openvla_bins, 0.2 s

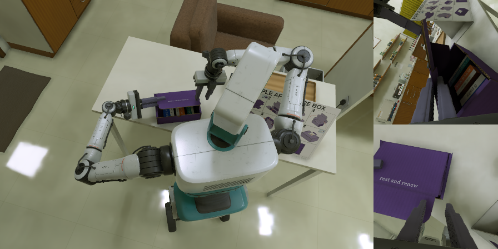R 71 -128 1142, -18 46 87, 96 -9 25, 39. L -117 -121 1211, 92 -20 34, 2 88 47, 7. Base. Camera 1165, 5 -44 -90

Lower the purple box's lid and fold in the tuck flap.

109 148 125 131 140 123 78 128 128 128 128 128 128 0 128 128 128
